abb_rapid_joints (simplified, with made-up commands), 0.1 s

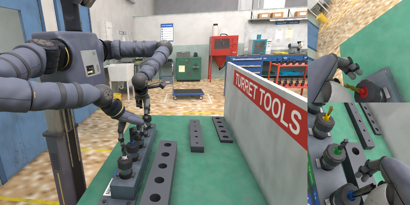R joints 67 73 -93 136 53 -42 22, 372 -179 142, 0 0 -100, 63 78 0, 66, tips 15 6 124, 24 86 126, 7 87 125, -10 41 62, -21 39 56. L joints 91 15 -116 117 95 -100 -154, 332 119 136, 0 -1 -100, 25 -97 1, 66, tips 16 -6 125, 24 -86 125, 6 -87 126, -10 -41 62, -22 -40 56. Torso joints 808. Base. Camera 646 -811 494, -27 92 -29, 96 27 -4
T_ROB_R: MoveAbsJ [66.6,73.2,-93.1,135.9,53.3,-42.1,21.5], v10, fine, tool0;
T_ROB_R: g_MoveTo 65.7;
T_ROB_R: Set_thumb [15.1,5.8,124.5];
T_ROB_R: Set_index [23.7,86.5,125.6];
T_ROB_R: Set_middle [6.7,86.6,125.5];
T_ROB_R: Set_ring [-9.8,41.1,62.5];
T_ROB_R: Set_little [-21.5,39.5,55.9];
T_ROB_L: MoveAbsJ [91.1,15.4,-115.7,117.3,95.5,-99.8,-153.9], v10, fine, tool0;
T_ROB_L: g_MoveTo 65.5;
T_ROB_L: Set_thumb [15.6,-6.3,124.5];
T_ROB_L: Set_index [24.0,-86.4,125.4];
T_ROB_L: Set_middle [5.5,-87.3,125.6];
T_ROB_L: Set_ring [-10.4,-41.0,62.4];
T_ROB_L: Set_little [-21.9,-39.6,56.4];
Set_torso [808.2];
Set_base [0.0,0.0,0.0];

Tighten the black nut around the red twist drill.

T_ROB_R: MoveAbsJ [71.5,74.5,-90.2,137.3,62.8,-45.7,17.3], v300, fine, tool0;
T_ROB_R: Set_thumb [15.2,6.3,124.5];
T_ROB_R: Set_index [23.6,87.0,125.6];
T_ROB_R: Set_middle [6.6,86.9,125.5];
T_ROB_R: Set_ring [-9.9,41.0,64.5];
T_ROB_R: Set_little [-21.7,39.9,57.0];
T_ROB_L: MoveAbsJ [92.8,16.0,-114.0,118.6,97.6,-101.1,-153.7], v150, fine, tool0;
T_ROB_L: g_MoveTo 65.4;
T_ROB_L: Set_thumb [15.8,-6.1,124.5];
T_ROB_L: Set_index [24.0,-87.0,125.4];
T_ROB_L: Set_middle [6.5,-86.9,125.6];
T_ROB_L: Set_ring [-10.4,-40.8,64.2];
T_ROB_L: Set_little [-21.8,-40.0,57.9];
Set_base [-0.1,0.0,0.0];
